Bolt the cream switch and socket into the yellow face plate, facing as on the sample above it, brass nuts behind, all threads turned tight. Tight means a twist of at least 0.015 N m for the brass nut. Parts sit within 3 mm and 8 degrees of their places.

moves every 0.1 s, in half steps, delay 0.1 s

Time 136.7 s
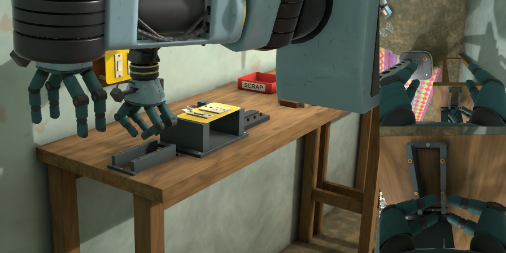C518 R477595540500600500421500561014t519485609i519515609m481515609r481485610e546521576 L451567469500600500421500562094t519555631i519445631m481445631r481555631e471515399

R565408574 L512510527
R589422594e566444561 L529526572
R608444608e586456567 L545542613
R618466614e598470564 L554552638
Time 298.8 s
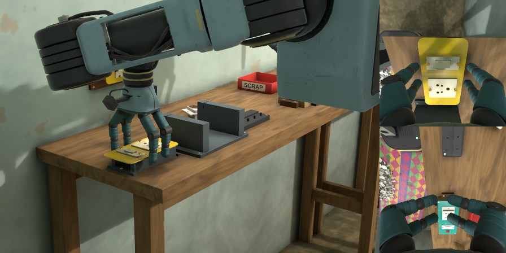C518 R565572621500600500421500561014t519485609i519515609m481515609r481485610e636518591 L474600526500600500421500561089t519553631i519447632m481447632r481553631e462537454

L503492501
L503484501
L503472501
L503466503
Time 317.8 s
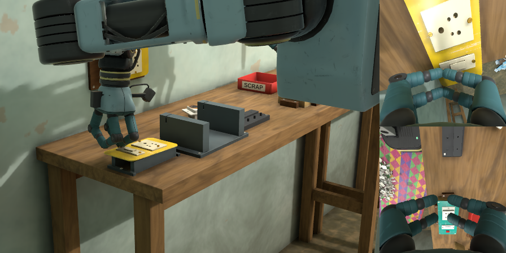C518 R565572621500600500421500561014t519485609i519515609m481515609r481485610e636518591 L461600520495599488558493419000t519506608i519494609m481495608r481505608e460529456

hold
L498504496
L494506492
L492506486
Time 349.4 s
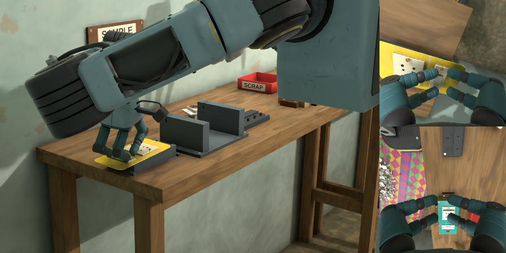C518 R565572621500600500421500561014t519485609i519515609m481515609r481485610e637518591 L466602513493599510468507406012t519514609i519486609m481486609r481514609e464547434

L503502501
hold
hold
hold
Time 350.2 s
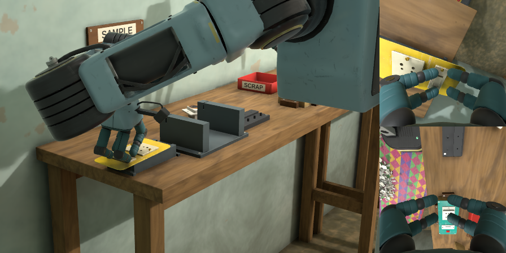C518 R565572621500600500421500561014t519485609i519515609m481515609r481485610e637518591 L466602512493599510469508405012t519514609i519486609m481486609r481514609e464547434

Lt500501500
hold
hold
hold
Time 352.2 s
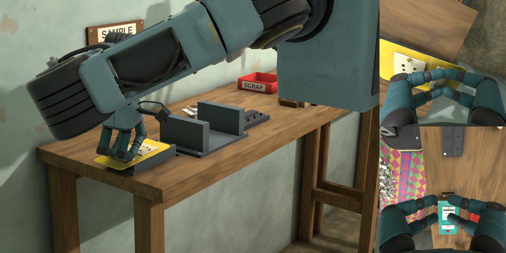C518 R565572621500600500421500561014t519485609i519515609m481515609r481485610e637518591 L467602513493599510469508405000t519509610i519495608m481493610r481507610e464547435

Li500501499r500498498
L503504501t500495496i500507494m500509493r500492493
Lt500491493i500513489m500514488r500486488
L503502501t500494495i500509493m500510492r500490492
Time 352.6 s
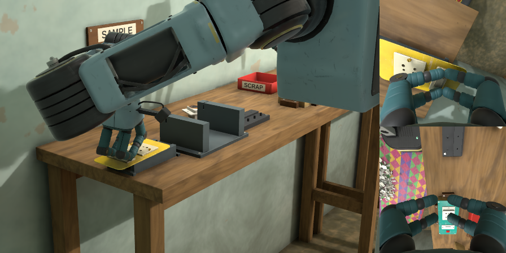C518 R565572621500600500421500561014t519485609i519515609m481515609r481485610e636518591 L467602513493599510469508405000t519508608i519496607m481494607r481506607e464547435

Lt500498499i500503498m500504497r500496497
Lt500502501i500498501m500499500r500501500
Li500498501m500499500r500501500
Lm500499500r500501500
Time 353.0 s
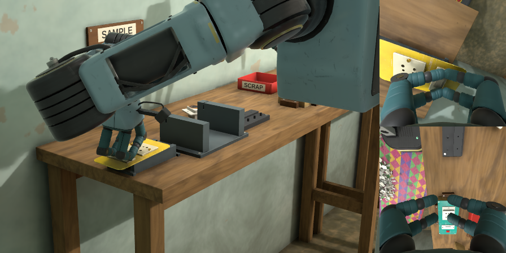C518 R565572621500600500421500561014t519485609i519515609m481515609r481485610e637518591 L467602513493599510469508405000t519509608i519496607m481494608r481506608e464547435

L503502503
Lt500496497i500506496m500506495r500494495
Lt500492493i500511490m500512489r500488489
Lt500490491i500514487m500514486r500486486
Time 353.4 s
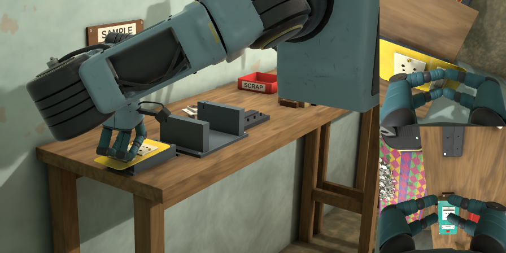C518 R565572621500600500421500561014t519485609i519515609m481515609r481485610e637518591 L467602513493599510469508405000t519509607i519496607m481494607r481506607e464547435

Lt500494495i500509492m500509492r500491492
Lt500498498i500504497m500504496r500496496
Lt500501501i500499501m500499501r500501501
Lt500503502i500496502m500497502r500503502
L502500499t500505502i500493502m500494502r500506502
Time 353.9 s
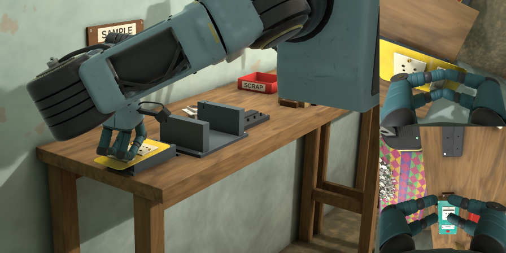C518 R565572621500600500421500561014t519485609i519515609m481515609r481485610e637518591 L467602513493599510469508405000t519510608i519495607m481493607r481507607e464547435

L498498496t500507501i500489502m500491502r500510502
L498494496t500507501i500488502m500490502r500511502
L499492498r500508502
L502494499t500501501i500495501m500496501r500503501
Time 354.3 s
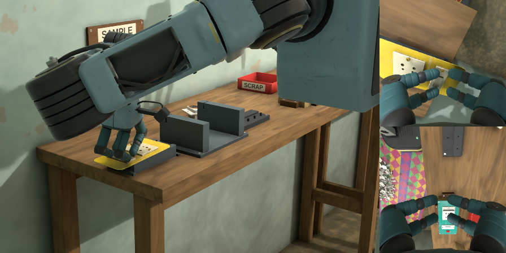C518 R565572621500600500421500561014t519485609i519515609m481515609r481485610e637518591 L466601512493599510469508405017t519517609i519484609m481483609r481517609e464547434

Li500499500m500499500
Lm500501500r500499500
Lt500499500i500501500
Lr500499500
Lt500499500i500501500m500501500r500499500
Li500501500m500501500r500499500
Lt500499500m500501500r500499500
Lt500499500i500501500m500502500r500498500
Lm500501500
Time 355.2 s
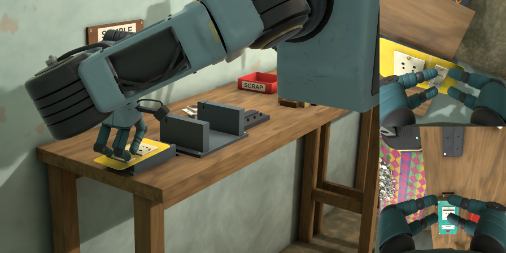C518 R565572621500600500421500561014t519485609i519515609m481515609r481485610e637518591 L466601512493599510469508405014t519515609i519485609m481485609r481515609e464546434

Lr500499500
hold
hold
L502506504
L501510506
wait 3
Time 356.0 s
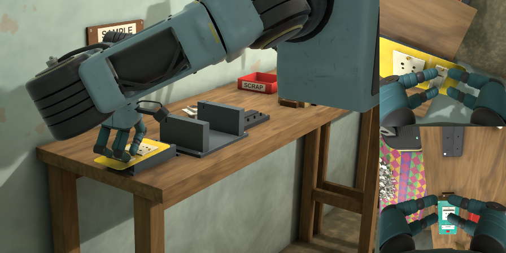C518 R565572621500600500421500561014t519485609i519515609m481515609r481485610e637518591 L466602513493599510469508405013t519515609i519485609m481485609r481515609e464547434

hold
hold
hold
hold
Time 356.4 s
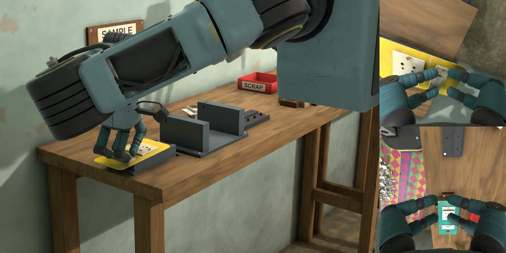C518 R565572621500600500421500561014t519485609i519515609m481515609r481485610e637518591 L466602513493599510469508405013t519515609i519485609m481485609r481515609e464547435

Lt500495500i500505500m500505500r500495500
L501502502
Lt500495500r500495500
Lt500495500i500505500m500505500r500495500
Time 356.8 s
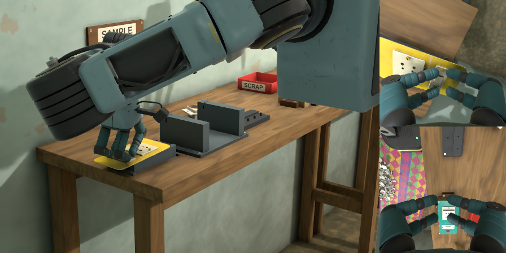C518 R565572621500600500421500561014t519485609i519515609m481515609r481485610e637518591 L466602513493599510469508405006t519511609i519489609m481489609r481511609e464547435

Lt500495500i500505500m500505500r500495500
Lt500495500m500505500r500495500
Lt500499500i500501500m500501500r500499500
Lt500499498i500502498m500502498r500498498
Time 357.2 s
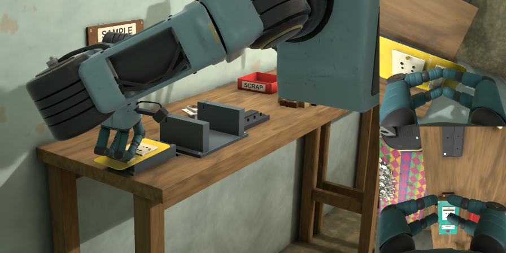C518 R565572621500600500421500561014t519485609i519515609m481515609r481485610e637518591 L466602513493599510469508405000t519506609i519493609m481493609r481507609e464547434

L505502502t500499499i500502498
L507502501t500498499i500503498m500503498r500497498
L507502501
L507504501
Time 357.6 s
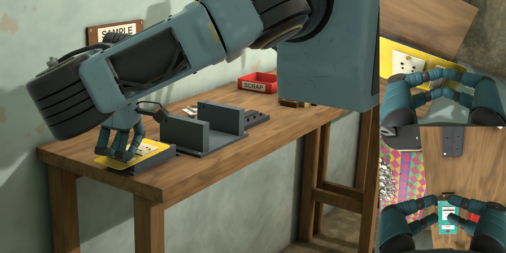C518 R565572621500600500421500561014t519485609i519515609m481515609r481485610e637518591 L466602513493599510469508405000t519506609i519493609m481493608r481506609e464547435

L507504501t500497499i500504498m500504498r500496498
hold
hold
hold
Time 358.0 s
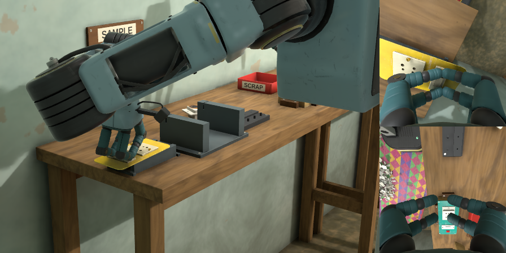C518 R565572621500600500421500561014t519485609i519515609m481515609r481485610e636518591 L466602513493599510469508405000t519505609i519493609m481494609r481506609e464547435

Lt500498498
hold
hold
hold
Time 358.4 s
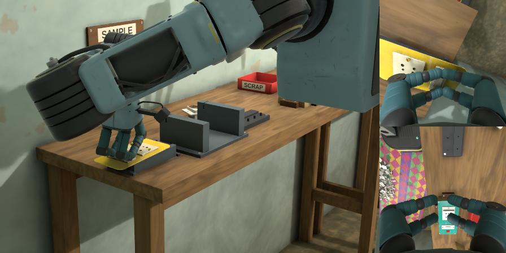C518 R565572621500600500421500561014t519485609i519515609m481515609r481485610e637518591 L467602513493599510469508405000t519506608i519493609m481494609r481506609e464547435

hold
L503502501t500499500i500502499m500502499r500499499
L500500500t500501500i500499500m500500501r500501500
L499496498t500509500i500492500m500492500r500509500
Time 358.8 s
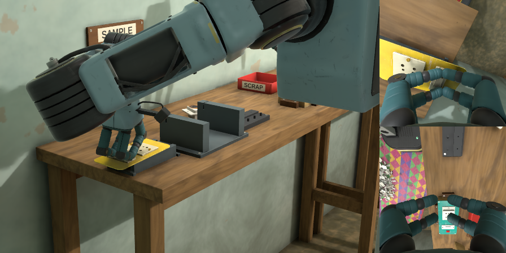C518 R565572621500600500421500561014t519485609i519515609m481515609r481485610e637518591 L467602513493599510469508405000t519506609i519493609m481494609r481507609e464547434

L499492498t500509500r500508500
L502492499i500494500
hold
hold
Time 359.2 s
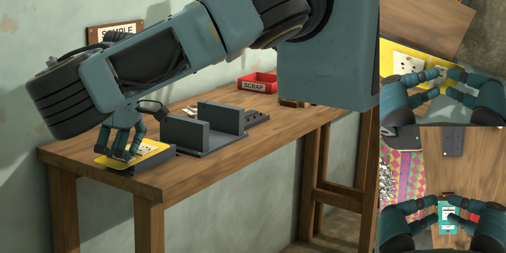C518 R565572621500600500421500561014t519485609i519515609m481515609r481485610e637518591 L466601512493599510469508405012t519514609i519486609m481487609r481514609e464547434

hold
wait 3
L502506504498500501500
L501512506
hold
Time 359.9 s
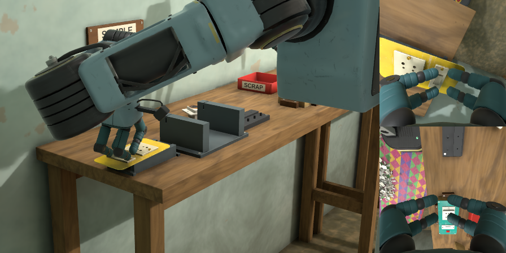C518 R565572621500600500421500561014t519485609i519515609m481515609r481485610e637518591 L466601513493599510469507405013t519515609i519486609m481486609r481514609e464547435

hold
hold
hold
hold
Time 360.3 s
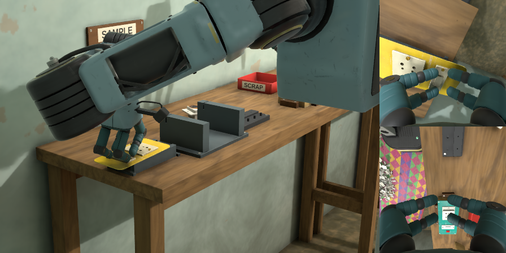C518 R565572621500600500421500561014t519485609i519515609m481515609r481485610e637518591 L466602513493599510469507405013t519515609i519486609m481486609r481514609e464547435

hold
Lt500499500i500501500m500501500r500499500
L503502501501500502500t500495500i500505500m500505500r500495500
hold
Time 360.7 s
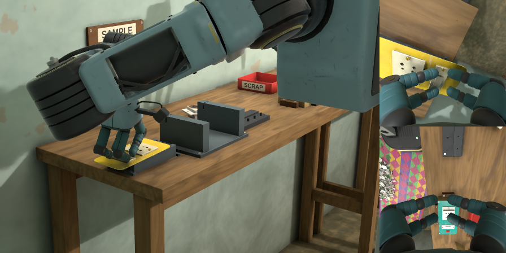C518 R565572621500600500421500561014t519485609i519515609m481515609r481485610e637518591 L466602513493599510469507405011t519514609i519487609m481487609r481513609e464547435

Lt500495500i500505500m500505500r500495500
Lt500495500i500505500m500505500r500495500
Li500505500m500505500r500495500
Lt500496500i500505500m500505500r500495500
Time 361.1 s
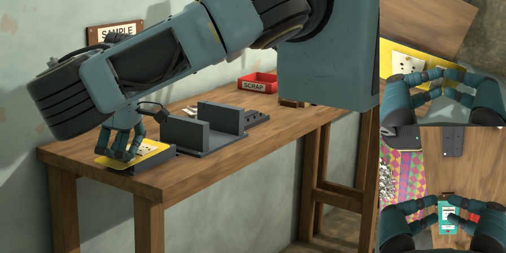C518 R565572621500600500421500561014t519485609i519515609m481515609r481485610e637518591 L466602513492599510469507405000t519507609i519493609m481493609r481508609e464547435

Lt500498499i500504498m500504498r500496497
Lt500495497i500507495m500508494r500492494
Lt500496497i500505496m500506495r500494495
L505502502i500506496r500494496
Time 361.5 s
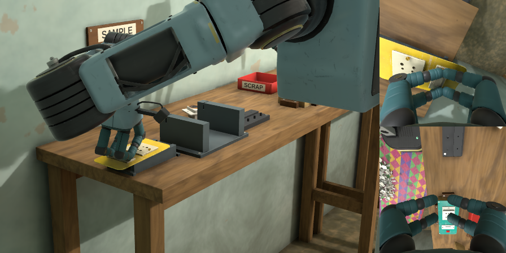C518 R565572621500600500421500561014t519485609i519515609m481515609r481485610e637518591 L466602513492599510469507405000t519506609i519494609m481494609r481506609e464547435

L507504501t500496497r500494495
Li500507495m500507495r500493495
L507504501t500495497
Li500508494m500508494r500492494
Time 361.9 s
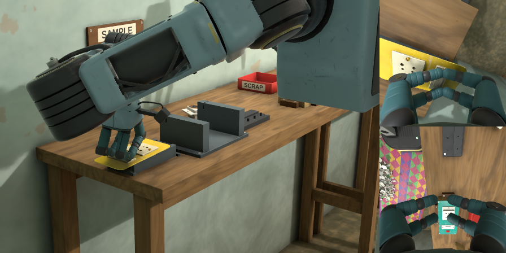C518 R565572621500600500421500561014t519485609i519515609m481515609r481485610e636518591 L466602513492599510469507405000t519506608i519494609m481495609r481506609e464547435

Lt500494496i500509493r500491493
Lm500509493
Li500510493r500490493
Lt500493495i500510492m500510492r500490492
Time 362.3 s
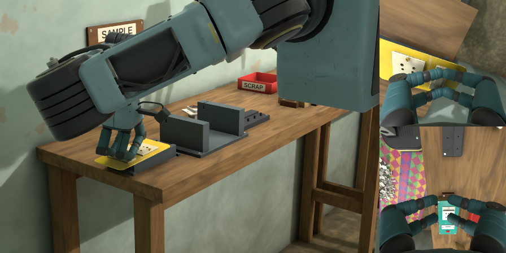C518 R565572621500600500421500561014t519485609i519515609m481515609r481485610e637518591 L466602513492599510469507405000t519506608i519494609m481495608r481505609e464547435

Li500511492
Li500511491m500511491r500489491
Lt500492494i500512490
Lm500512490r500488490
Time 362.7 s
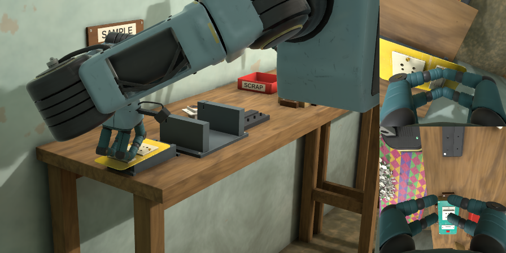C518 R565572621500600500421500561014t519485609i519515609m481515609r481485610e637518591 L466602513492599510469507405000t519506608i519494609m481495608r481505609e464547435

Li500513489r500487489
hold
Lt500491493i500514488m500513489
Li500514487m500514488r500486488
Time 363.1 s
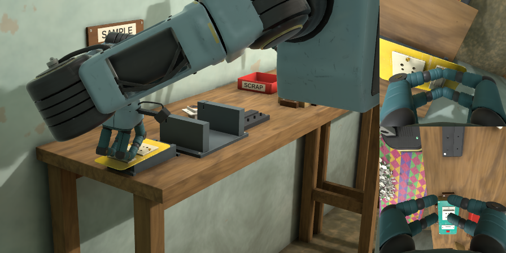C518 R565572621500600500421500561014t519485609i519515609m481515609r481485610e637518591 L466602513492599510469507405000t519506608i519494609m481495608r481505608e464547435

hold
Lt500490492i500515486m500514487r500485487
hold
Lt500489491i500516485m500515486r500485485
hold
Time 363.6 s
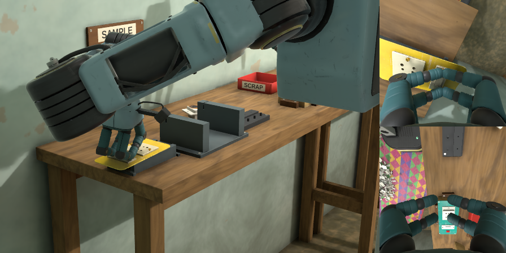C518 R565572621500600500421500561014t519485609i519515609m481515609r481485610e637518591 L466602513492599510469507405000t519506608i519494609m481495608r481505608e464547435

L507504506499522503500
L512502512496566506500
L517502519493610510500
L521502519493638514500
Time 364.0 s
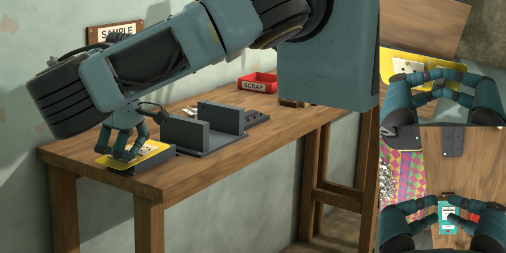C518 R565572621500600500421500561014t519485609i519515609m481515609r481485610e637518591 L467602514493599510444505417000t519506608i519494609m481495608r481505608e464546436

L525502517494652516500
L528502514498656516500
L527504508501658517500e491470469
L528504503505656515500
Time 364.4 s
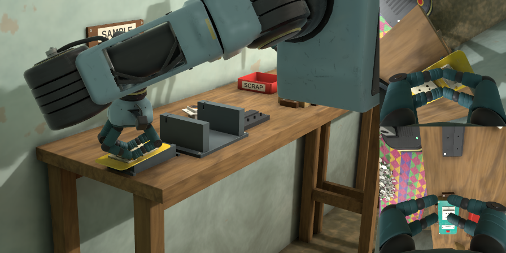C518 R565572621500600500421500561014t519485609i519515609m481515609r481485610e637518591 L471602516495599515400495498000t519506608i519494609m481495608r481505608e463543437

L527504497506656513500
L525504491504656509500
L523504488502658505500
L519504483502658504500
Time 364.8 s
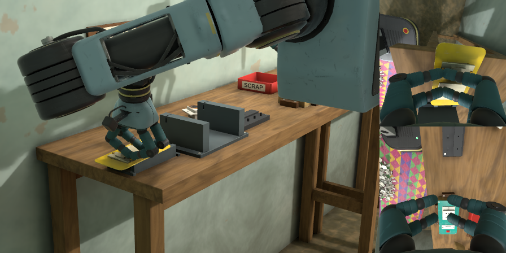C518 R565572621500600500421500561014t519485609i519515609m481515609r481485610e636518591 L475602515503598517427490567000t519506608i519494609m481495608r481505608e461540434

L514504481499658503500
L509504481496656502500
L506504480493656503500
L500504480490658507500
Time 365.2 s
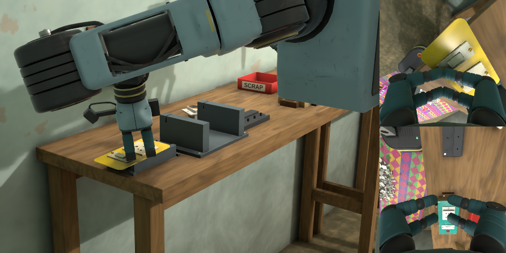C518 R565572621500600500421500561014t519485609i519515609m481515609r481485610e636518591 L476602511513599508504491600000t519506608i519494609m481495608r481505608e461538435

L496504480491658508500e493478510
L490504482490658513500
L490504487492636512500
L495504493495590509500
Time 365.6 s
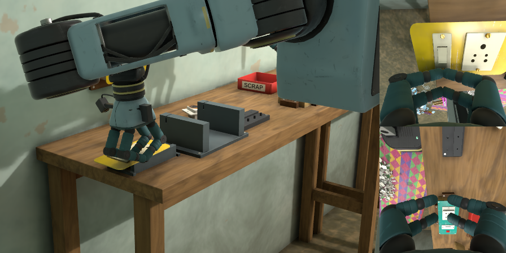C518 R565572621500600500421500561014t519485609i519515609m481515609r481485610e636518591 L474602507507600494578498563000t519506609i519494608m481495608r481505608e460535440

L499502498495546504500
hold
hold
hold
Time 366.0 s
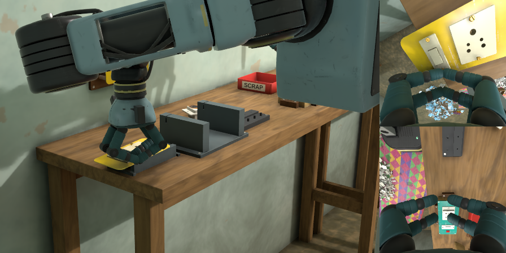C518 R565572621500600500421500561014t519485609i519515609m481515609r481485610e637518590 L473602507504600492589501546000t519506609i519494608m481495608r481505608e459534441

hold
L504502500t500493495i500510493m500509493r500491493
L504500498500498500500t500499499i500501499m500501499r500499499
L504496500501484497500t500502500i500498500m500498500r500502500
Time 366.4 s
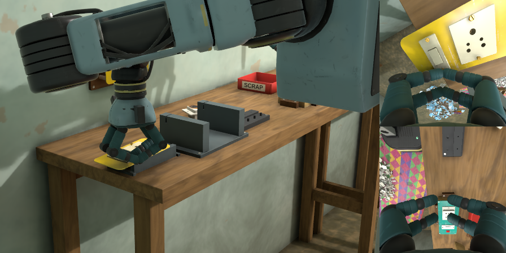C518 R565572621500600500421500561014t519485609i519515609m481515609r481485610e637518590 L473602507504600492589501546000t519506609i519494608m481495609r481505609e459534441

L505490502500472496500t500504500i500496500m500496500r500504500
L503490503501474497500t500508500i500493500m500492500r500508500
L503494501i500493500
L503498501500492500500
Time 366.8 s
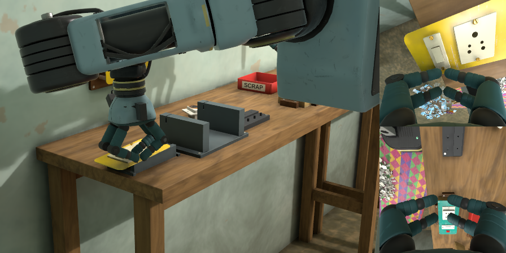C518 R565572621500600500421500561014t519485609i519515609m481515609r481485610e637518590 L474600507506600493582499557010t519514609i519487609m481487609r481513609e459534440

hold
hold
Lm500499500
L503502503500494500500
L508502508502456495500
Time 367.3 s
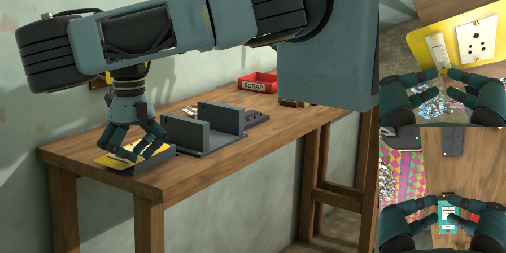C518 R565572621500600500421500561014t519485609i519515609m481515609r481485610e637518591 L474600507506600493582499558013t519514609i519486609m481486609r481514609e459534439

L510502513504412489500
L512502517506378489500
L511502521508362488500
L510502522508356492500
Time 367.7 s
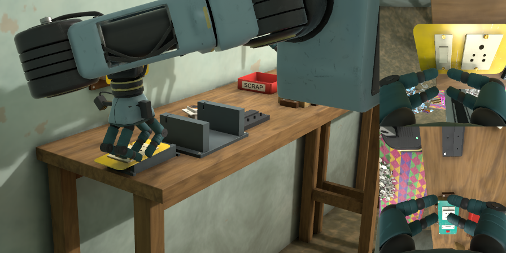C518 R565572621500600500421500561014t519485609i519515609m481515609r481485610e637518591 L475600509513599500546494588013t519515609i519485609m481485609r481514609e460536436

L506500524508354492500e506504449
L500500524507352495500
L495500524505352496500
L492502521501352497500
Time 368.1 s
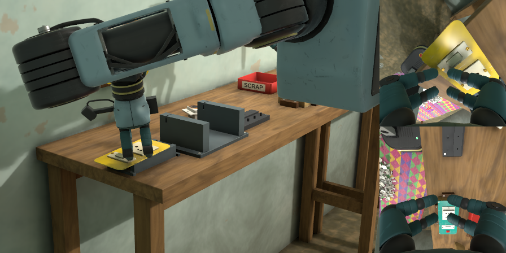C518 R565572621500600500421500561014t519485609i519515609m481515609r481485610e637518591 L475600513510598514467490594013t519515609i519485609m481485609r481514609e461537433

L488502518498354496500
L485500515498354495500
L483502512497354493500
L481502506495352489500e504510494
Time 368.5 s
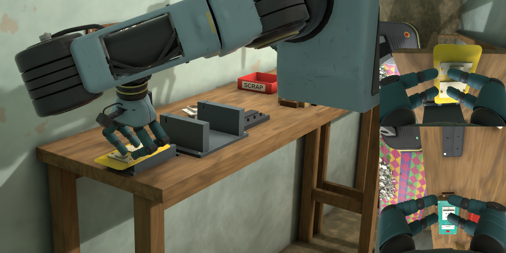C518 R565572621500600500421500561014t519485609i519515609m481515609r481485610e637518591 L472600516498599517405493531013t519515609i519485609m481485609r481514609e462541435

L479502503496352486500e504508489
L481502495498352486500e504508485
L482502493500354485500
L484502488504354485500
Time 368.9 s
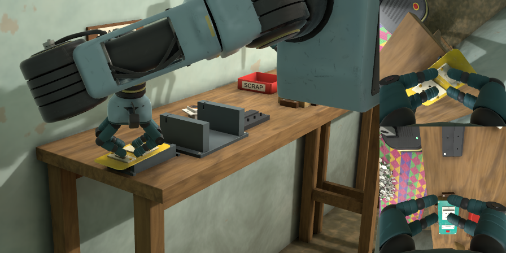C518 R565572621500600500421500561014t519485609i519515609m481515609r481485610e637518591 L469600515494599512408499461013t519515609i519485609m481485609r481514609e462543436

L487502486505360487500
L492508486505386491500
L496512491504420494500
L500512496503456497500
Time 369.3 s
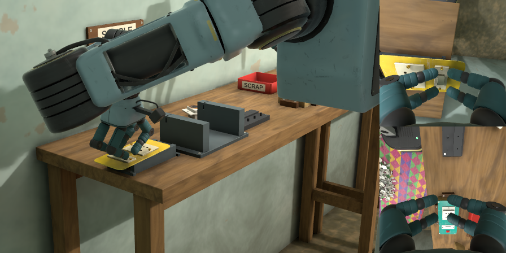C518 R565572621500600500421500561014t519485609i519515609m481515609r481485610e637518591 L466601513493599510457506410013t519515609i519485609m481485609r481514609e464546435

hold
hold
L503502501500498500500
hold
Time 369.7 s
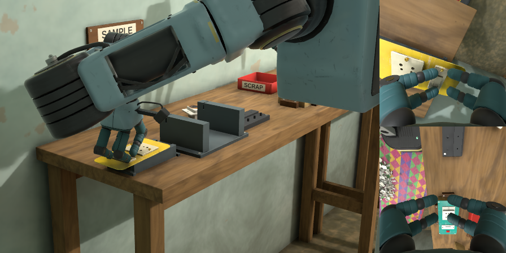C518 R565572621500600500421500561014t519485609i519515609m481515609r481485610e637518591 L466602512493599510469507405013t519515609i519485609m481485609r481514609e464546434

hold
L502502504t500495500i500505500m500505500r500495500
L502502505
Lt500497500m500505500r500495500
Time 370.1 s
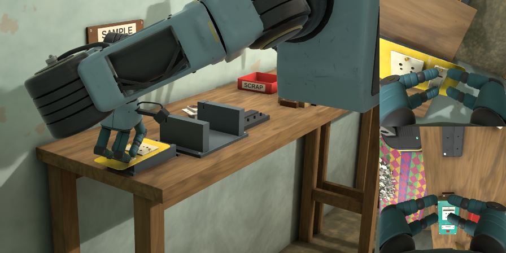C518 R565572621500600500421500561014t519485609i519515609m481515609r481485610e636518591 L466602512493599510469507405007t519513610i519489609m481489609r481511609e464546434

Lt500501500i500505501m500505500r500495500
Li500505500m500505500r500495500
Lm500505500r500495500
Lt500497498i500502498m500502498r500498498
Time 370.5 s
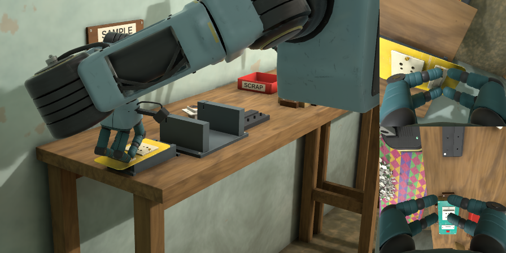C518 R565572621500600500421500561014t519485609i519515609m481515609r481485610e636518591 L466602513493599510469507405006t519515610i519493609m481493609r481507609e464546435

Lt500491494i500508493m500508492r500492492
Lt500487490i500513487m500514486r500486486
L506502504t500486490i500515486m500515486r500485486
L508502503t500486490
